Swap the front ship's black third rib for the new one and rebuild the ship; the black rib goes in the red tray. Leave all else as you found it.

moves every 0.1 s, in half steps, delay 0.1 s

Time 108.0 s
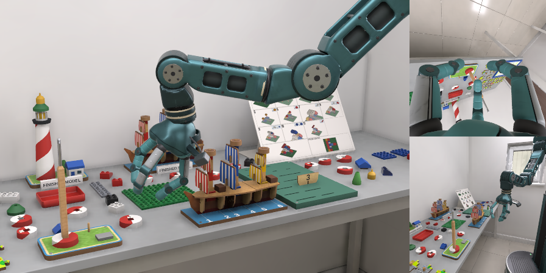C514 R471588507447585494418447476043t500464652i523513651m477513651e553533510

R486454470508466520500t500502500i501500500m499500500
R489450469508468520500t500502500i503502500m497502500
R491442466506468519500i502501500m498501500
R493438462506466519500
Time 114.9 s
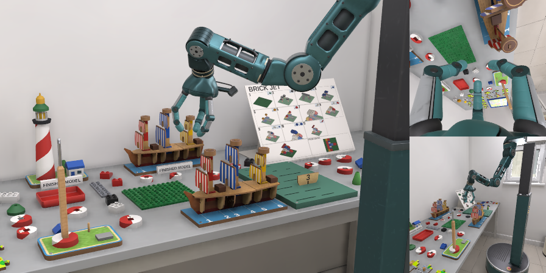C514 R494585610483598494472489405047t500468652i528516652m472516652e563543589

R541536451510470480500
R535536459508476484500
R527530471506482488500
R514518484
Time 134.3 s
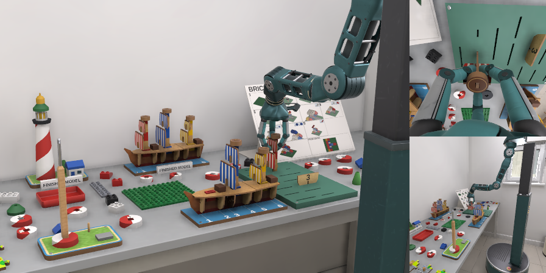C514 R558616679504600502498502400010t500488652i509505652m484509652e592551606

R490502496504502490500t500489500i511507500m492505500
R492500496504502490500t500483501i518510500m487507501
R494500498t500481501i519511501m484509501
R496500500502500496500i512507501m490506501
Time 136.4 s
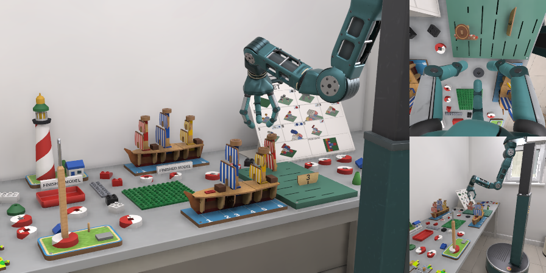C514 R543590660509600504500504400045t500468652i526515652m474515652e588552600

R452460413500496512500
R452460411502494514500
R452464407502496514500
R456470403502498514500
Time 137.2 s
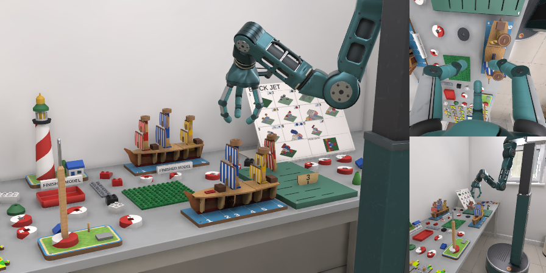C514 R524580618494600506501506400048t500468652i528516652m472516652e586553587

R482536424488510490500
R489532444490506492500
R495520468
hold
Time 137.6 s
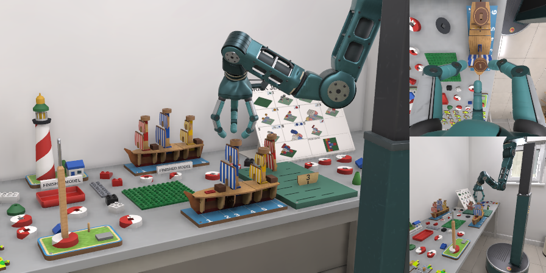C514 R521586605499600501496501400048t500468652i528516652m472516652e583552585

R502502498
hold
hold
hold
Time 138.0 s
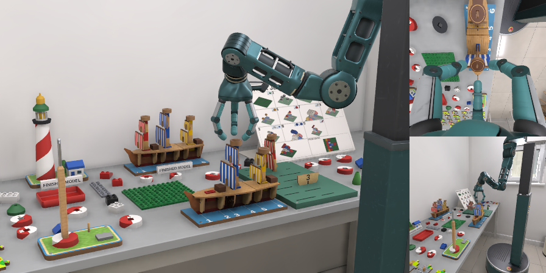C514 R521586605499600500496500400048t500468652i528516652m472516652e583552585

hold
hold
R498516500500500496500
R496536498502500494500t500502500i498499500m502499500
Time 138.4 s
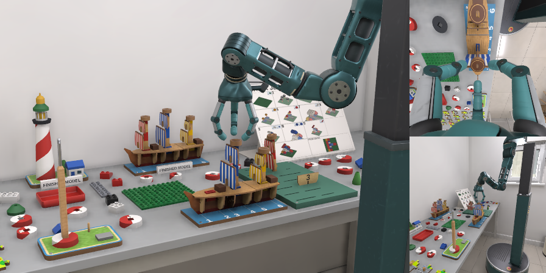C514 R521588605500600500496500400048t500468652i528516652m472516652e583552585

R496554498t500504500i496498500m504498500
R498562500t500504500
R502556500t500504500i496498500m504498500
R502542502t500504500i496498500m504498500
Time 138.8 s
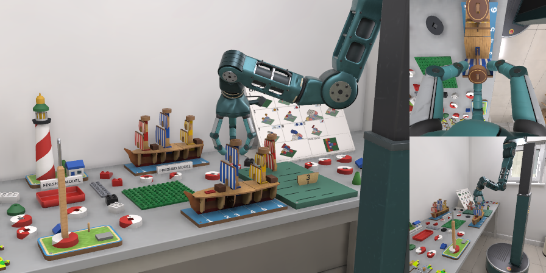C514 R521598604502600501496501400040t500472652i524514652m475514652e583552584

R502526502t500504500i496498500m504498500
R500512500t500504500i496498500m504498500
Rt500504500i496498500m504498500
Rt500504500i496498500m504498500
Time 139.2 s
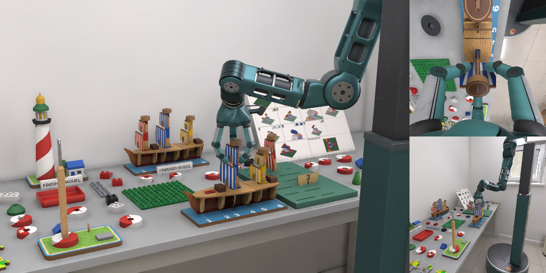C514 R521603605502600501496501400029t500477652i519511652m480511652e585553584

Rt500504500i496498500m504498500
Rt500504500i496498500m504498500
Rt500504500i496498500m504498500
Rt500504500i496498500m504498500
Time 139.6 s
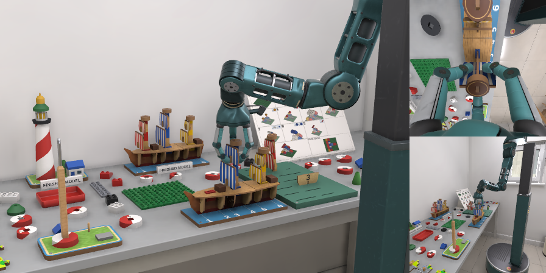C514 R521603605502600501496501400020t500482652i516509652m484509652e585553584

Rt500504500i496498500m504498500
Rt500504500i496497500m502499500
Rt500504500i499500500m500500499
Rt500505500m500500499
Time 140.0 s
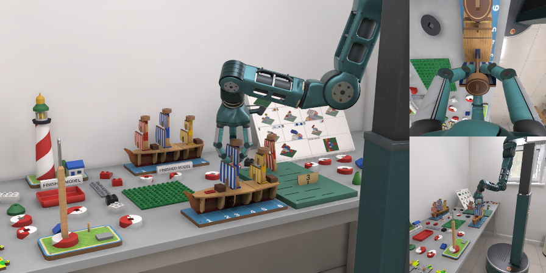C514 R521603605502600501496501400013t500487652i512507653m486508653e585553584

Rt500501500i498499499m502499499
Rt500509495i485491491m516491492
Rt500518489i473485481m528484482
Rt500524483i469483474m534481472
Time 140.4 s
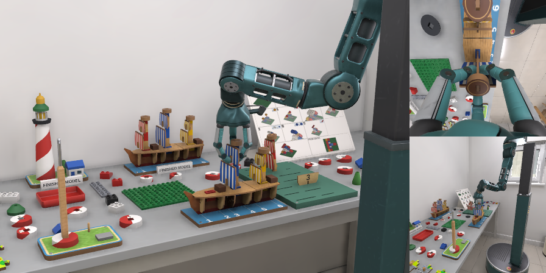C514 R521603605502600501496501400006t500490651i508505651m487508652e585553584

Rt500520487i475486480m531483477
R500490500t500514491i481490487m525486483
R500480500i481490487
R500470500i480490486
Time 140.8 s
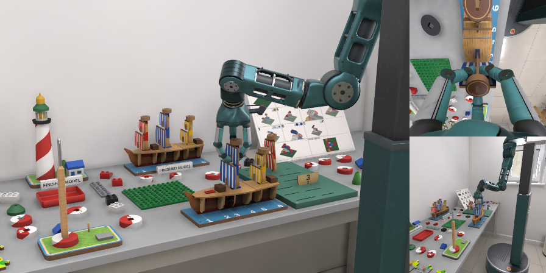C514 R521601604502600501496501400005t500491651i507504651m487508652e585553584

R500462500i480490486
R500456502t500517489i477488483m528484479
R498454502t500520487i475487480m531482476
R502468516t500522485i472486477m534481472
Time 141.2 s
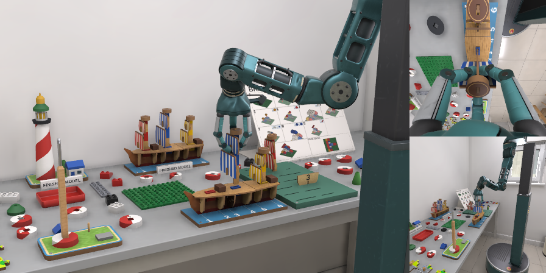C514 R521593605502600501496501400005t500491650i507504650m487508652e583552585

R503486536i472486478
R506504564i472486478
R510510588t499516490i478490485m527484480
R513512604t499514492i480491487m525485482
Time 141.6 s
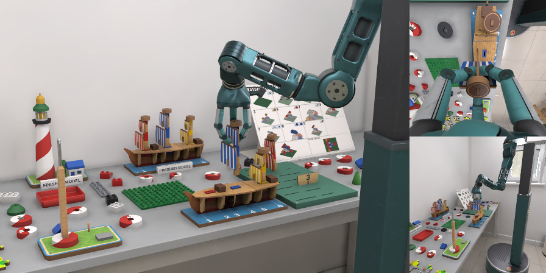C514 R522592617502600501496501400005t500491650i507504650m487507652e583552588

R513510608t499516490i477490484m528483479
R513512608t499519488i474488481m531482476
R513512606t499521486i472487478m534480472
R519514604t499521486i472487478
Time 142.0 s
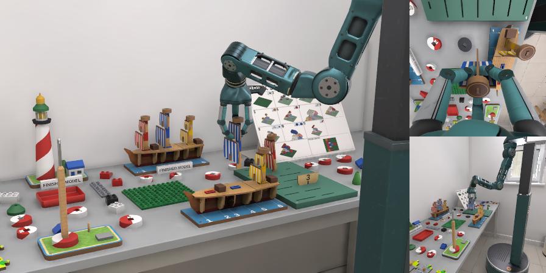C514 R525594637502600500496500400005t500491650i507504650m487507652e582551593

R530516603500498502500t499521486i472487478
R534520603500498504500t499521486i472487478
R532522603t499521486i472487478m533480472
R528524603502502502500t499521486i472487478
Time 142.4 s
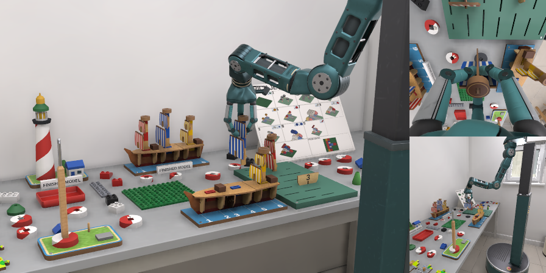C514 R531599661501600499497499400005t500491650i507504650m487507652e582549604

R524526599500502502500t499521486i472488478
R518524586t499521486i472488479
R512520568t499521486i472488479m534480472
R507522540t499521486i472488479
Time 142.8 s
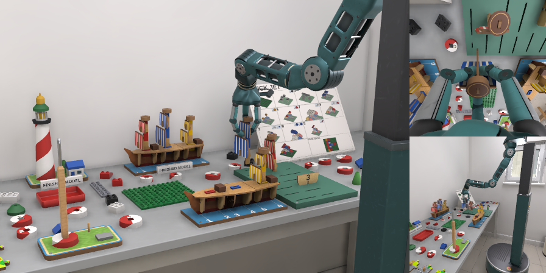C514 R535604680500600499496499400005t500491650i507504650m487507652e579545614

R504526516t499521486i472488479
R500522502t499521486i472488479m533480472
Rt499515490i478493486m527484479
Rt499514492i480494488m526485481
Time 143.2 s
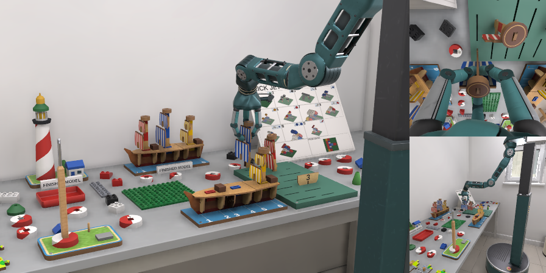C514 R535608682500600499496499400005t500491650i507504650m487507652e579544616

Rt499514492i480494488m527484480
Rt499514492i480494488m527484480
Rt499514492i480494489m527484480
Rt499514492i480494489m527484480
Rt499514492i480494489m527484480
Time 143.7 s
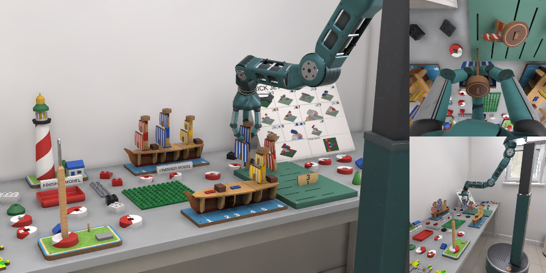C514 R535608682500600499496499400005t500491651i508504651m487507652e579544616

Rt499514491i480494488m527483479
Rt499514492i480495488m527483479
Rt499514492i480495488m528483479
Rt499514492i480495488m528483479
Rt498514492i480495489m528483479
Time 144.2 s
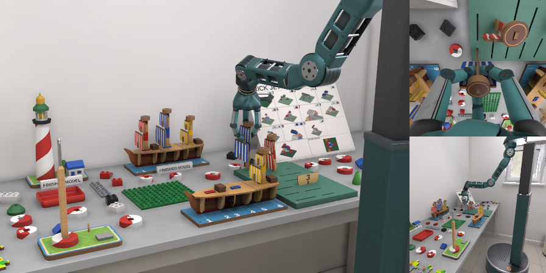C514 R535608682500600499496499400005t500491651i508504651m487507652e579544616

Rt498514492i481495489m528483479
Rt498514492i481495489
Rt498514492i481495489m528483478
R500502498t498514492i481495489m528483478
R500504496t498514492i481496489m528483478
R500506496t498514492i481496489m528483478
R500506498t498514492i481496489m528483478
R500506500t498514492i481496489m529482478
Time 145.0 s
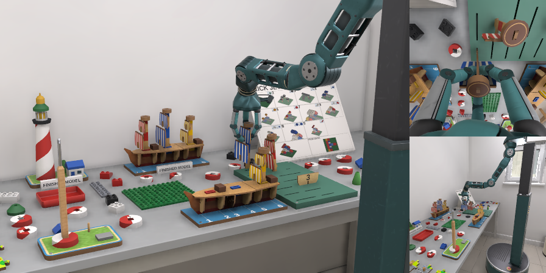C514 R535609681500600499496499400005t500491651i508504651m487507652e579544615

R500506500t498514492i481496489m529482477
R500504500t498514492i481496489m529482477
R500504500t498514492i481496489m529482477
R500506500t498513492i481496490m529482477
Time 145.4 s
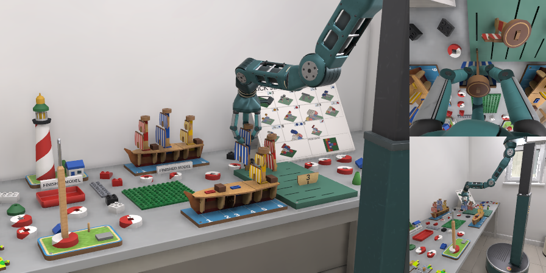C514 R535610681500600499496499400005t500491651i508504651m487507652e579544615

R500508500t498513492i481496490m529482477
R500510500t498513492i481497490m529482477
R500512500t498513492i481497489m529482476
R500508500t498513492i481497490m529482476
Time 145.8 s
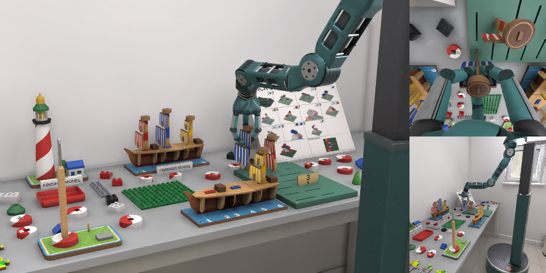C514 R535612681500600499496499400005t500491651i508504651m487507652e579544616

R500504500t498513492i481497490m529482476
Rt498513492i481497490m529482476
Rt498513492i481497490m530482476
Rt498513493i483495491m528482478
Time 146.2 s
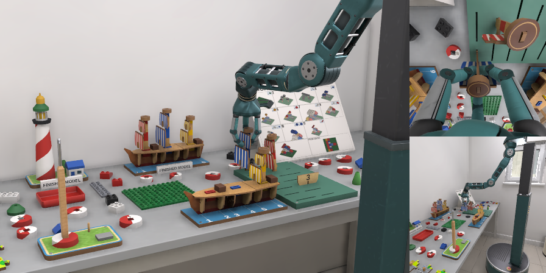C514 R535613681500600499496499400005t500491651i508504651m487507652e578544616

R498500500t499506497i491499496m515491491
R496500500502500498500t500499500i499500500m501500500
R494500498504500494500i501500500m499500500
R494500496504500492500t500499500i501501500m499500500
R492502496504500490500t500498499i502501499m499500499
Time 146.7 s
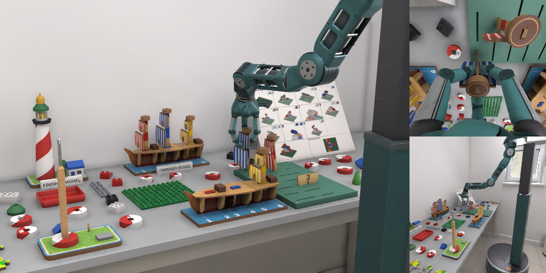C514 R534613681502600501496501400009t500489651i509505652m485509653e578544616

R492502498506500490500t500497500i503502500m498501499
R492502498506500490500t500488500i511506500m493504499
R494500498504500492500t500484502i516509501m487507500
R496500498502500494500t500482501i517510501m486508500
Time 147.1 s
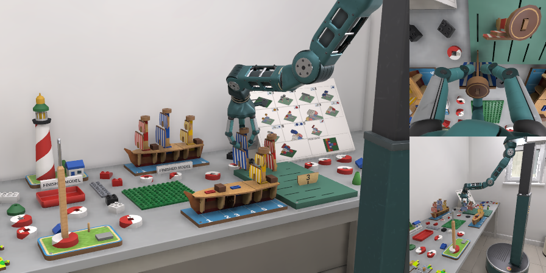C514 R533614681509599505496505400023t500481651i516509651m481511652e574542616

R498500498m492505501
Rt500494500
R500500500i502501500
hold
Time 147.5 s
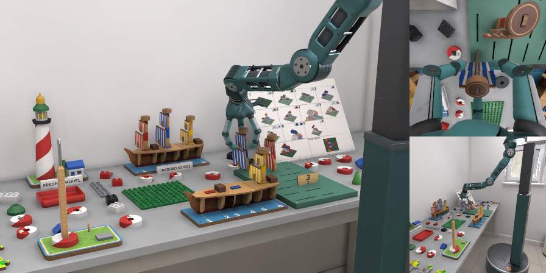C514 R533614680511599506496506400052t500466652i530517652m470517653e573541616

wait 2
R500494500
R500482500e500482500
R500472500e500468500
R500472500e498466500
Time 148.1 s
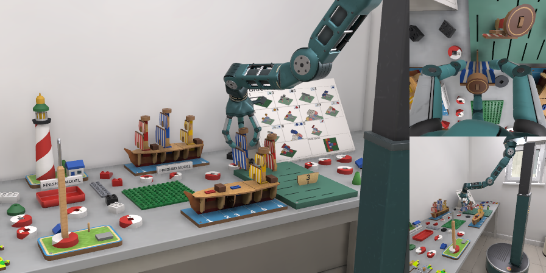C514 R533610680511599506496506400052t500466652i530517652m470517653e573538616

R502484498e500482500
R500494500
hold
hold
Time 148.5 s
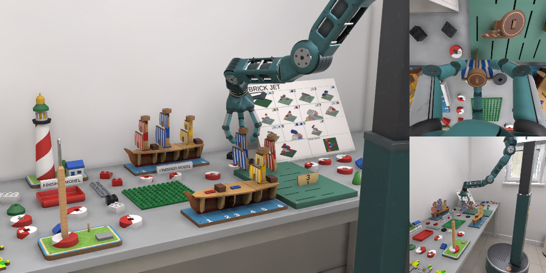C514 R533608680511599506496506400052t500466652i530517652m470517653e573536616

hold
R498480498
R494460496t500502500i498499500m503498499
R490444494500502500500t500504500i496498500m505497499
